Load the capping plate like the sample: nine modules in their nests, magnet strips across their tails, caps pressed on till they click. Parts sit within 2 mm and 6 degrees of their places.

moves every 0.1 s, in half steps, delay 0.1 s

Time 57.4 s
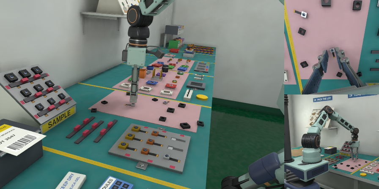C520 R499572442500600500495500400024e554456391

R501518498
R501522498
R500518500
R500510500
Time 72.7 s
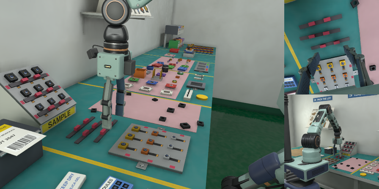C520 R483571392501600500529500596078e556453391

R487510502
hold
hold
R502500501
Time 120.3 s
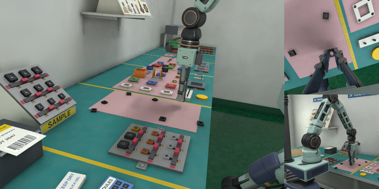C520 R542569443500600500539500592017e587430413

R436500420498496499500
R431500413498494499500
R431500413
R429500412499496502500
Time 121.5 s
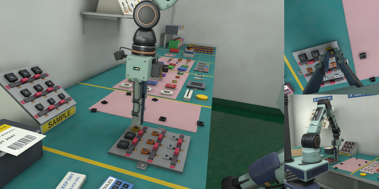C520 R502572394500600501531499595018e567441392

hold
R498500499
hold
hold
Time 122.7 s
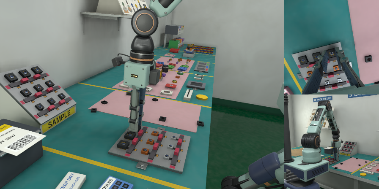C520 R502575394500600500531500595024e565443392

hold
R500502500500500500510
R500502500500500500508
hold
hold
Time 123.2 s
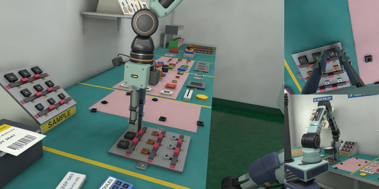C520 R502576394500600500531500595032e565443392

R500492500
R500480500
R504470505
R514468512
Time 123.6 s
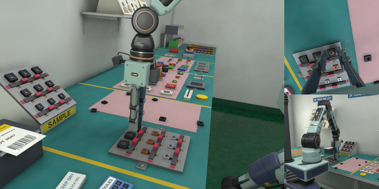C520 R502573394500600500531500595032e567441392

R530476530
R547490548
R560498562501502498500
R568502568
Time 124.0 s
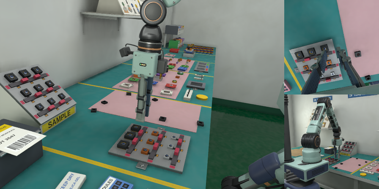C520 R510569402499600500531500595032e573436397

R565508565500502500500
R555516555
R536518535
R519516519
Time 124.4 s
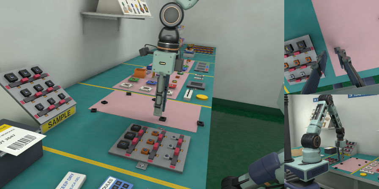C520 R523571414499600500532500595032e578433402

R508510507
hold
hold
hold
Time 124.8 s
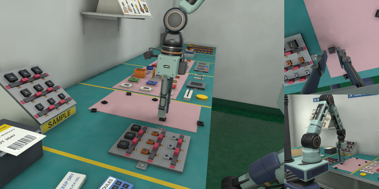C520 R524573416500600500532500595032e578433403

R497512501
R497522501
R500524500
R500518500
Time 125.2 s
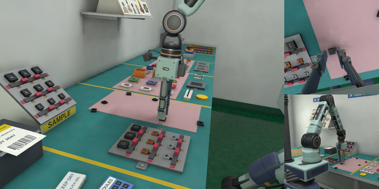C520 R524576416500600500532500595032e575435403

hold
hold
hold
R500500500500500500482
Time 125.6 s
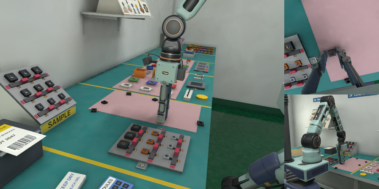C520 R524577416500600500532500595032e574436403

hold
hold
hold
hold
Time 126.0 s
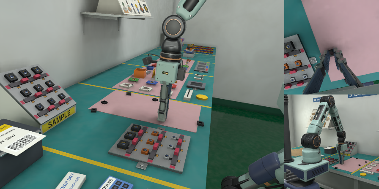C520 R524577416500600500532500595015e574436403

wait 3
R500486500
R499470497
R496462486
R490466467
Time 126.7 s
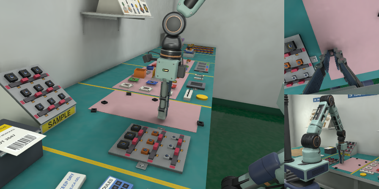C520 R524573415500600500532500595015e578433402

R480480437
R472492410
R467500389
R464500381
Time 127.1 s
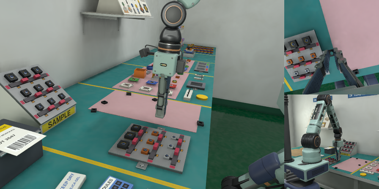C520 R519569400500600500532500595015e576433393

R464502381498498499500
R464504381
R470508400
R477510424
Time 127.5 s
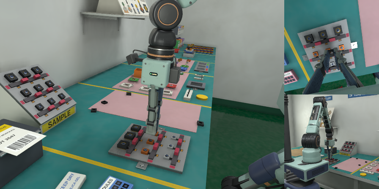C520 R511570374501600500532499595015e572438382

R487510457
R493508480
hold
R498500499499498502497
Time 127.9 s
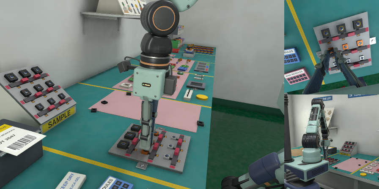C520 R509572366501600500532499595017e570440379

R500500500500500500505
R502500501500500500500
hold
hold
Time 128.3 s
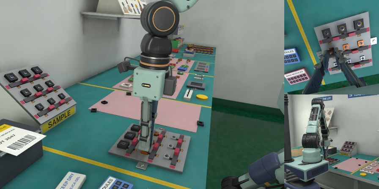C520 R509572366500600500531500595019e570440379

hold
R497504501
R496510503
R496512503
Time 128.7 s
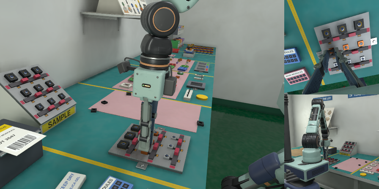C520 R508573366500600500531500595020e569440379

R499512502500500500490
R500510500
R500510500
hold
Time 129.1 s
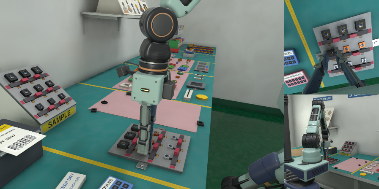C520 R508575367500600500531500595020e568442379

hold
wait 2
R500502500500500500510
hold
hold
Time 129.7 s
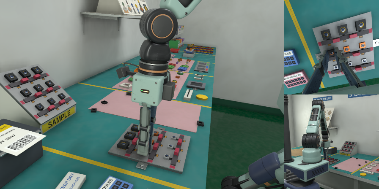C520 R508576367500600500531500595027e568442379

hold
R500492500
R500478500
R506468506
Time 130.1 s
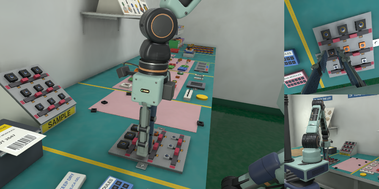C520 R508574367500600500531500595030e569441379

R517468516500498500500
R536476535500496500500
R557488558500494500500
R576498575500494500500
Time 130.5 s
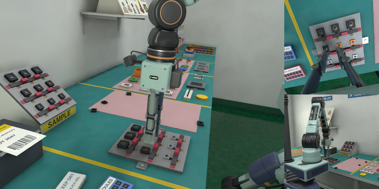C520 R516568374500600500529500596030e576434384

R584500584501492498500
R588500586501492498500
R590500590501492498500
R590502590501492498500
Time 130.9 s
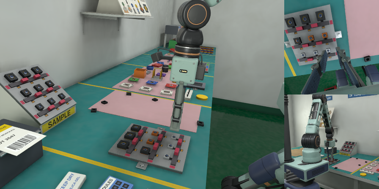C520 R535568393500600500523501597030e587427393

R590502590501492498500
R580508579503492499500
R564516562503494499500
R543518542501496498500
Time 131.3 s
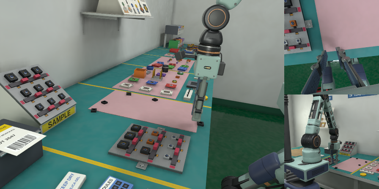C520 R552570409499600500517500598030e595424400

R522514523501498498500
R509510509
hold
R500502500
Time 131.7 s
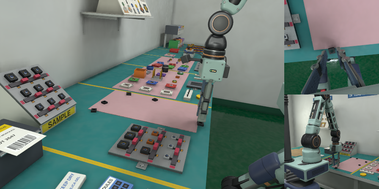C520 R555572412500600500516500599030e595424402

hold
hold
R503504499504500509500
R505510498507500517500
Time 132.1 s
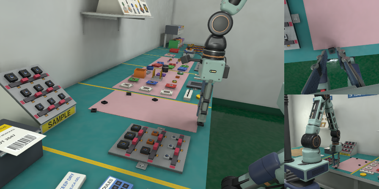C520 R556573412498600501516499599030e595424401

R504514497504500514500
R500518500
R497518501
R498514499
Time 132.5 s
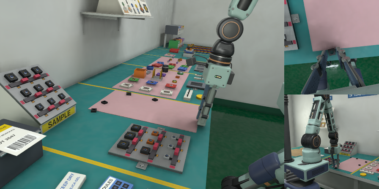C520 R556577412492600503516498599030e593425401

R498506499
hold
hold
hold
R500500500500500500484
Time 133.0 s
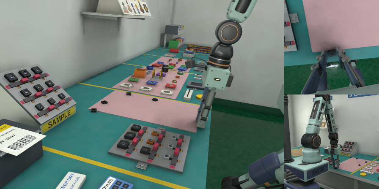C520 R556577412492600503516498599030e592425402

hold
hold
hold
hold
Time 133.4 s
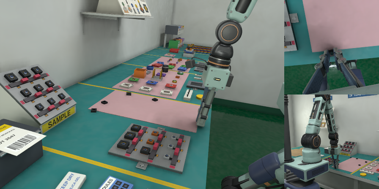C520 R556577412492600503516498599016e592425402

hold
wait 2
R500486500
R498470499
R490462493
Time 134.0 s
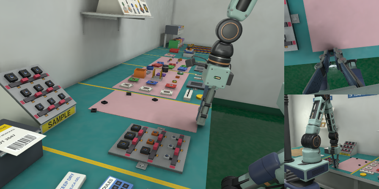C520 R556574412492600503516498599016e595424401

R477464483499502497500
R457478466499504497500
R437494448497506496500
R422502438497508496500
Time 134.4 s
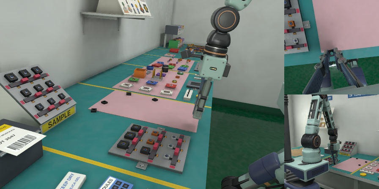C520 R547569405493600503519499598016e595423396

R417502435497508496500
R416500432497508496500
R416500432497508496500
R417500435497508496500
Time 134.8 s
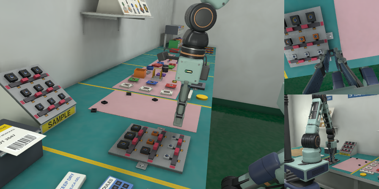C520 R528569391497600502525499597016e583429390

R421502437497508496500
R434506446496508498500e456532472
R449512459496506498500
R469510477
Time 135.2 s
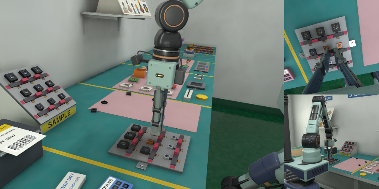C520 R514571379501600501531499595016e573436384

R487508491
R496504498499500502500
R500502500499500502496
hold
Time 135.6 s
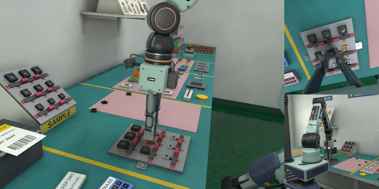C520 R512572378500600500531500595018e572438383

hold
hold
hold
R500504500
R500508500
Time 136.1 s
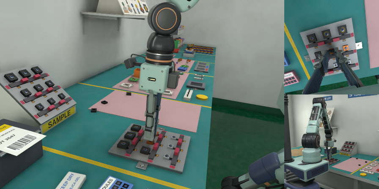C520 R512572378500600500531500595020e572438383

R500512500
R500512500
R500510500
R500510500500500500490
